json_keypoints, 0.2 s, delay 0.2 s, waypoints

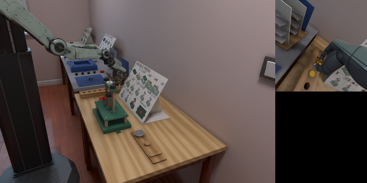R -56 704 845, 0 0 -100, 13 99 0, 12, tips 20 35 148, 21 78 150, 8 53 85, -13 49 75. Base. Camera 1246 85 1397, -78 47 -40, 51 86 3
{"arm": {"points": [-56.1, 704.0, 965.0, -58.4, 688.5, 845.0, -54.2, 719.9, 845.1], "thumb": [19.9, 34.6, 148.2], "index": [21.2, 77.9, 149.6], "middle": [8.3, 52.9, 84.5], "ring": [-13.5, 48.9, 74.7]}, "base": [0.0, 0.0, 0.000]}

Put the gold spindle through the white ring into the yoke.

{"arm": {"points": [-38.9, 694.2, 1045.0, -40.4, 684.1, 925.1, -37.7, 703.9, 925.0], "thumb": [20.8, 47.6, 145.2], "index": [22.0, 64.8, 146.6], "middle": [8.4, 52.9, 77.8], "ring": [-13.5, 50.0, 69.7]}, "base": [0.0, 0.0, 0.001]}
